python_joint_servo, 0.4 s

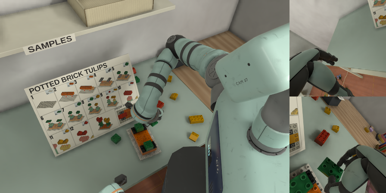R joints 42 66 -73 131 115 -136 -102, 244 -309 830, 9 1 -100, -63 -78 -6, 17, tips 15 18 92, 14 56 92, 5 38 53. L joints 63 54 -62 139 82 -121 132, 386 123 986, 0 0 -100, -100 0 0, 81, tips 13 10 103, 18 -89 104, 3 -90 105. Torso joints 283. Base. Camera 226 253 1630, 7 -66 -75, -99 -16 4
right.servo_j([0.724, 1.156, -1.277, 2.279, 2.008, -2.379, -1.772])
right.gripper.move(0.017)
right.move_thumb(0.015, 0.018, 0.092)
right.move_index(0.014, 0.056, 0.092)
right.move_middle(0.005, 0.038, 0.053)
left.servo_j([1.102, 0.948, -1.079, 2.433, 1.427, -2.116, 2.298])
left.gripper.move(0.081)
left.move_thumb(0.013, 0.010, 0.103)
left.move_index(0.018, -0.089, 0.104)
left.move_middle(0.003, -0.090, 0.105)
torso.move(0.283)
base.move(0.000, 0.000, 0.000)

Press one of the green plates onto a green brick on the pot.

right.servo_j([0.820, 1.088, -1.241, 2.098, 2.091, -2.302, -1.693])
right.gripper.move(0.002)
right.move_thumb(0.014, 0.033, 0.085)
right.move_index(0.018, 0.041, 0.084)
left.servo_j([1.103, 0.948, -1.080, 2.434, 1.428, -2.117, 2.299])
